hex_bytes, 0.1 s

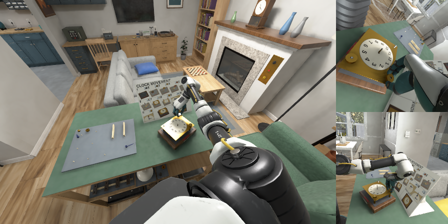R 82 597 555, -1 100 0, -84 -1 -54, 17, tips 15 29 124, 24 61 126, 6 62 125, -10 42 56, -22 41 51. Base. Head -35 46. Camera 698, 0 72 69, 100 0 0

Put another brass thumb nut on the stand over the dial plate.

7F67F980D81B80CA37FAB800800800800800800800800800800800800800800800800800800800800
